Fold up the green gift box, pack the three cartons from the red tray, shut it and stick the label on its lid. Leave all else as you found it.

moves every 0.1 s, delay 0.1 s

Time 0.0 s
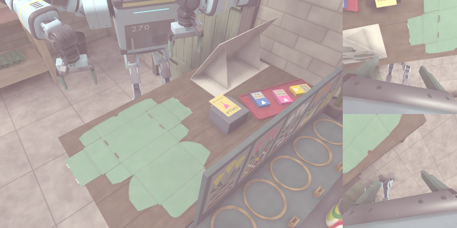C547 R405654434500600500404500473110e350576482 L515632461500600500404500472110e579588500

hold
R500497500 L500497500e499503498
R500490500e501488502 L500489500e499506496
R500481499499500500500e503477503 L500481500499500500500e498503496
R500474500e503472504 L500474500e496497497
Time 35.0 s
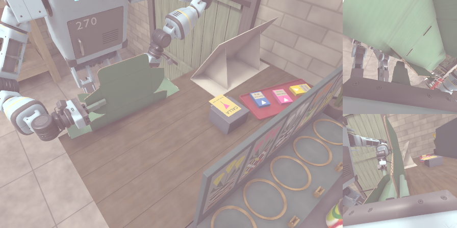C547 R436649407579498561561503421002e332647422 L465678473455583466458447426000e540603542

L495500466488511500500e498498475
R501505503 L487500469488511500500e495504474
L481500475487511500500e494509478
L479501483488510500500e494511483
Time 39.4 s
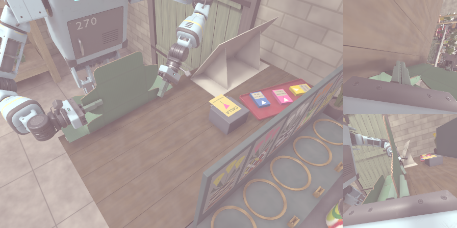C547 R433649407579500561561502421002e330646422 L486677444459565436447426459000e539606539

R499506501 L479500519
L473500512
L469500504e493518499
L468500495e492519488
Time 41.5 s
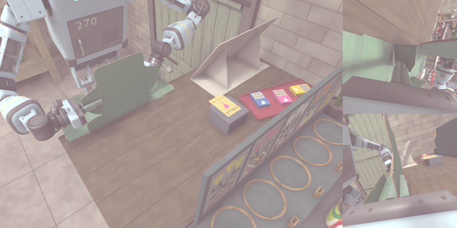C547 R433649407579500561561502421002e330646422 L468676451460565436447426458000e535620545

L531497537502500498500
L526499540502500498500
L520501544503500498500
L519500544503500497500
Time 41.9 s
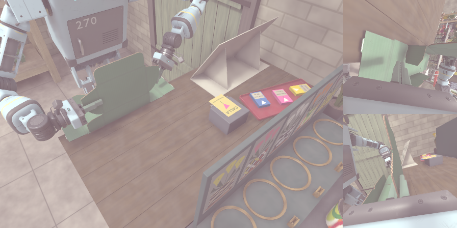C547 R433649407579500561561503421002e330645422 L482675467462568437444429457000e539607562

L519502544502500497500
L519505544502500497500
L516515537502501497500
L511531523503501498500
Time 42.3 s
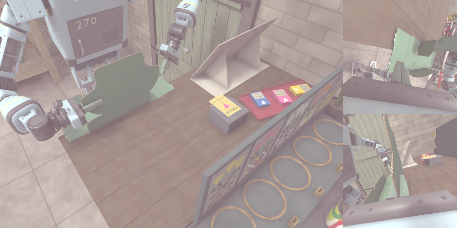C547 R433649407579500561561503421002e330645422 L489675484465571439442432455000e535598581

L507534511503500498500
L503520503
hold
hold
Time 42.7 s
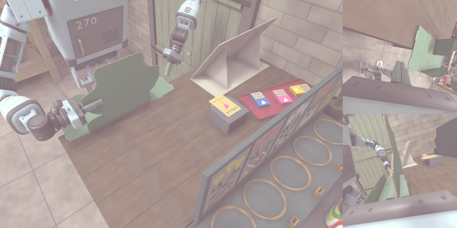C547 R433649407579500561561503421002e330645422 L494686493467574442439436453000e535600582

hold
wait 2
L501500499
hold
hold
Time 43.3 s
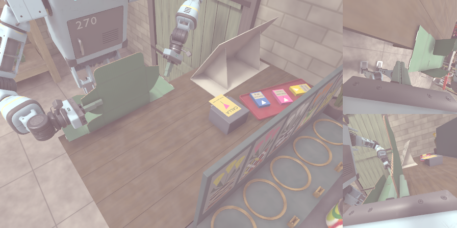C547 R433649407579500561561503421002e330645422 L494686493467575442439436453000e535600582

hold
L493485508501502502500
L484472515502504504500
L472474511502505505500
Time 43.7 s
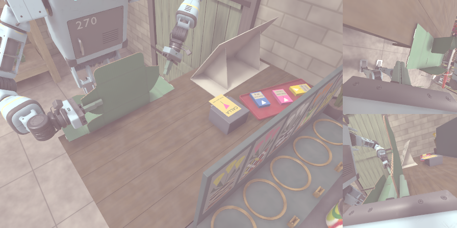C547 R433649407579500561561503421002e330645422 L492682495464574443440435453000e534599583

L462484502503505506500
L457492493503505506500e509510478
L457497488503505505500e512515467
L459500482503506505500
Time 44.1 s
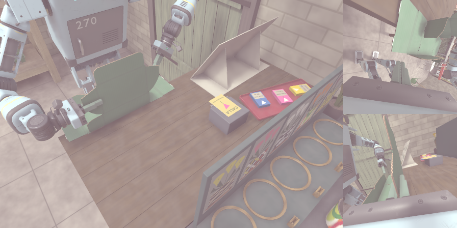C547 R433649407579500561561503421002e330645422 L478676496456573448441433455000e535598583

L461501476503505505500
L465503471502505505500
L472504469502505505500
L491503474
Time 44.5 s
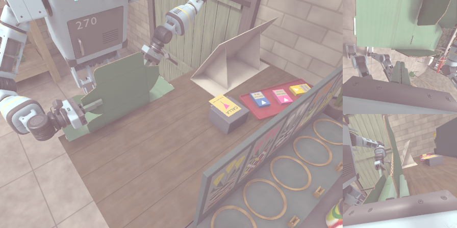C547 R433649407579500561561503421002e330646422 L460677485446572456443430457000e538608563

L510501481
L517500483
L515500481e504488483
L510500476e502492477
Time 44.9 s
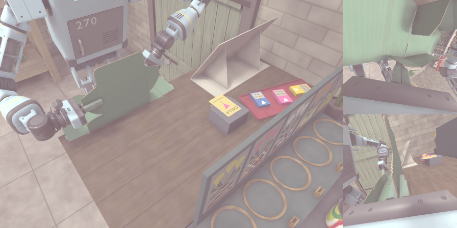C547 R433649407579500561561503421002e330646422 L462677476444571457443430457000e539608553

L504500472
L495500471
L489500473
L484500478
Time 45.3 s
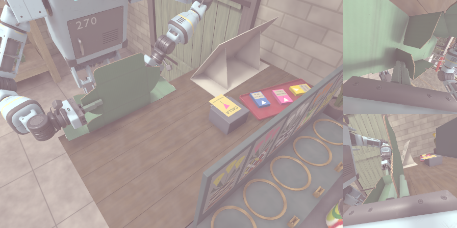C547 R433649407579500561561503421002e330646422 L462677465444571458443430457000e540607542

L481500484
L478500489
L477501495
L478500501500500501500
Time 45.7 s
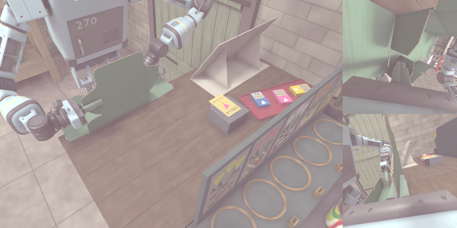C547 R433649407579500561561503421002e330645422 L455677459444571458443430457000e537612534

L481500504e495511495
L488500504
hold
hold
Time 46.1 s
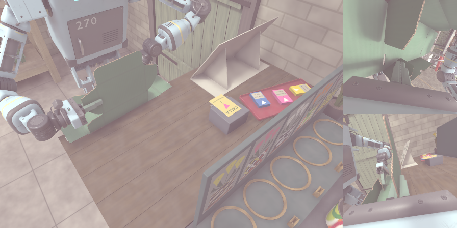C547 R433649407579500561561503421002e330646422 L447677460444571457444429457000e534617531

hold
hold
L500501500
L499502500
hold
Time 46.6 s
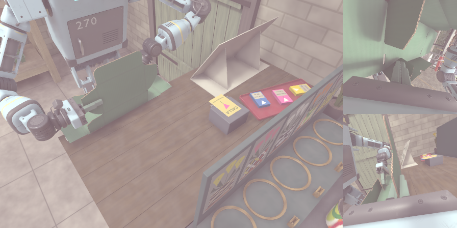C547 R433649407579500561561503421002e330646422 L447677460444571457444429457000e534617532

hold
hold
L501500492503499493500
L501500484505498486500
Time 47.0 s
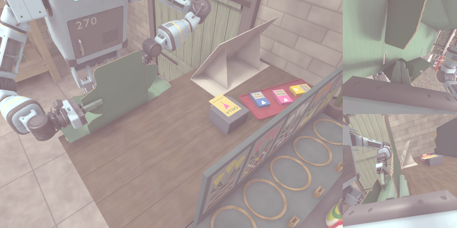C547 R433649407579500561561503421002e330646422 L447678460444571457444429457000e534617532

L501499479506497483500
L502500479507496483500
L503500479506496484500
L502500480506497484500
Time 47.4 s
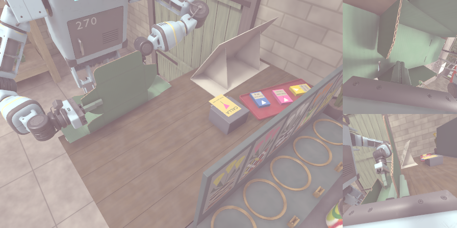C547 R433649407579500561561503421002e330646422 L448677453463585462432447449000e530616517

L502501480507497484500
L502501479507497483500
L502501480506497483500
L502501480506497484500e472486462
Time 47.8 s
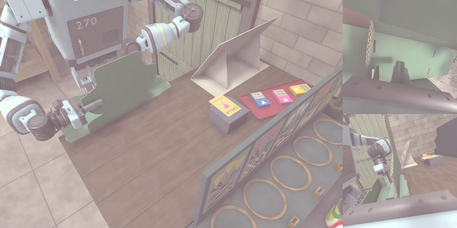C547 R433649407579500561561503421002e330646422 L448677446483593468425467443000e521612500

L502502480507496484500
L502503480507497484500
L503507483505498488500
L504511486502499493500
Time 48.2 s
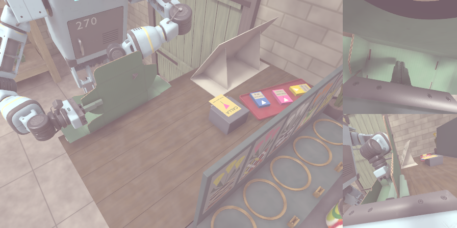C547 R433649407579500561561503421002e330646422 L449678436510597478423494437000e508607485

L503513492
L501513497500500499500
L500513499
L499511500
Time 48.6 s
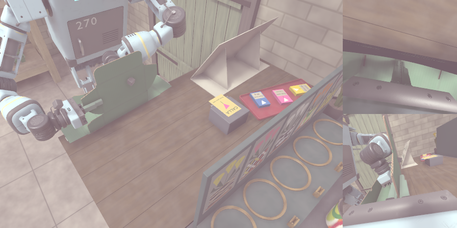C547 R433649407579500561561503421002e330646422 L450683432517597480423501436000e503609482

L499510500
hold
hold
R500501498500500500500
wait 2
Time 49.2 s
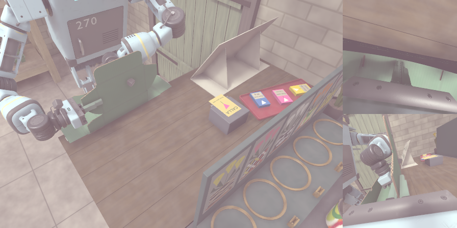C547 R433649407579500561561502421002e330646422 L450684432518596480423501436000e503609482

hold
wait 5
R500501499500500500510
hold
hold
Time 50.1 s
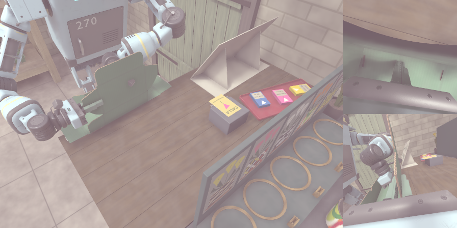C547 R433649407579500561561502421012e330646422 L450684432518596480423501436000e503609482

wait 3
R501499504501499501500
R503497513501497501500
R503497514500496501500
R502499508
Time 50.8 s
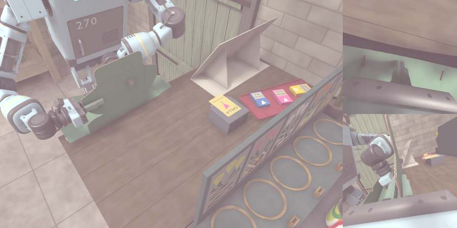C547 R434649410578500563563503422012e330646422 L450684432518596480423501436000e503609482

hold
hold
R500501499500500500487
hold
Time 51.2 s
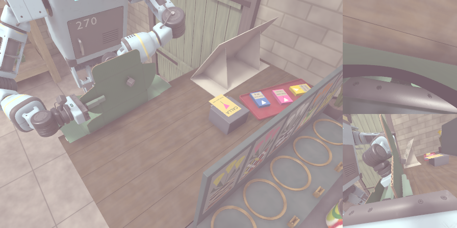C547 R434648412576501564564503424012e330646422 L450684432518596480423501436000e503609482

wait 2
R500501500501500500500
hold
R500502500
R500504500
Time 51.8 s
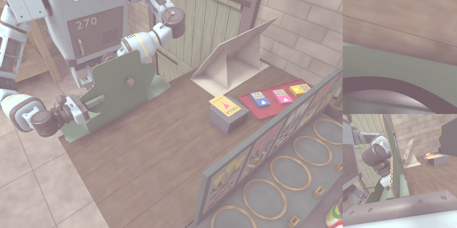C547 R434648412577501564564502423002e330646422 L450684432518596480423501436000e503609482

R500506500
R500507500
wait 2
L497489504
L494468508500500502500
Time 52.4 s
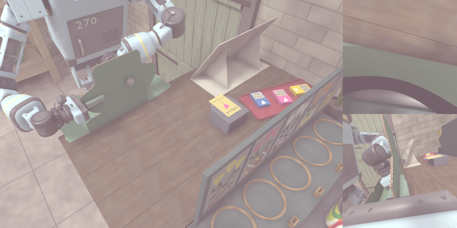C547 R434648412577501564564502423002e330646422 L450684432518596480423501436000e503609482

L494451509498500504500
L496450512497500506500
L505459519495501509500
L517470526494501511500
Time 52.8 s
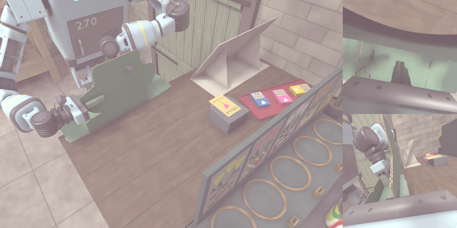C547 R434648412577501564564502423002e330646422 L448667437513597478423495436000e508601484

L528485533494501513500
L534496536493501513500
L536503537493501513500
L536504537494501514500
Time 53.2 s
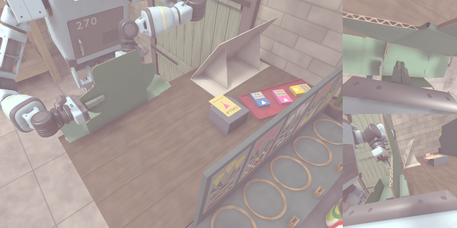C547 R434648412577501564564502423002e330646422 L458658450495595468425476439000e528600504

L535505538494502514500
L534507539494501513500
L531512540494501513500
L528516540494501513500
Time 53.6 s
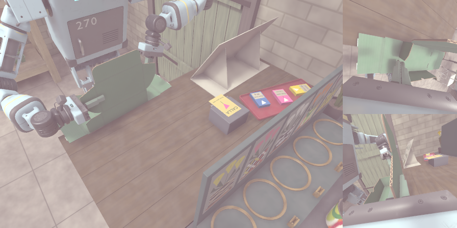C547 R434648412577501564564502423002e330646422 L474660466476588460431455444000e541602542

L526519540494501513500
L524520540495501512500
L523524537496501508500
L521530533
